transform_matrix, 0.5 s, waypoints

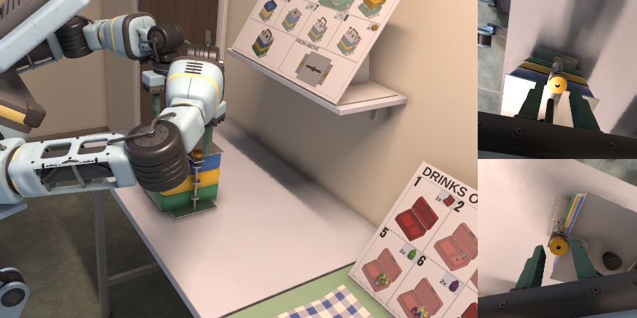R 545 -225 195, 0 1 -100, -53 85 1, 36. L 550 -28 195, 0 1 -100, 100 6 0, 36. Base. Camera 46 -1097 711, 51 72 -48, 84 -54 9
right matrix: -0.850 -0.527 0.000 0.545 -0.527 0.850 0.009 -0.225 -0.005 0.007 -1.000 0.195; gripper: 0.036
left matrix: -0.061 0.998 -0.002 0.550 0.998 0.061 0.005 -0.028 0.005 -0.001 -1.000 0.195; gripper: 0.036
base: 0.000 0.000 0.000

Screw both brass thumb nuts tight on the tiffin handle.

right matrix: -0.841 -0.540 0.009 0.547 -0.540 0.841 0.004 -0.222 -0.009 -0.001 -1.000 0.182; gripper: 0.033
left matrix: -0.078 0.997 0.006 0.549 0.997 0.078 0.000 -0.025 0.000 0.006 -1.000 0.182; gripper: 0.033
